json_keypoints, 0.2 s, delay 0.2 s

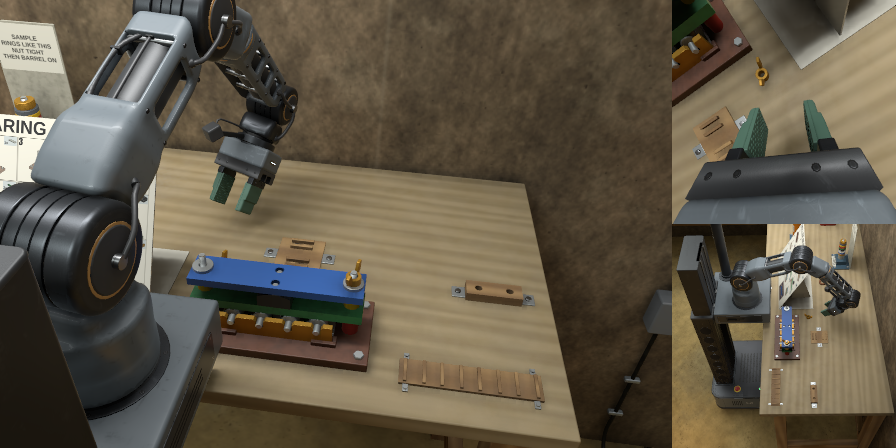R 476 -36 925, -60 27 -75, 41 91 0, 46. Base. Camera -349 -308 1522, 80 8 -60, 13 -99 3
{"arm": {"points": [548.2, -68.7, 1015.4, 462.2, -66.4, 925.4, 489.5, -5.9, 925.4]}, "base": [0.0, 0.0, 0.000]}

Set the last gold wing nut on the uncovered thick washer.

{"arm": {"points": [553.8, -63.8, 1004.5, 467.1, -61.0, 915.1, 494.4, -0.5, 915.2]}, "base": [-0.1, 0.0, 0.000]}
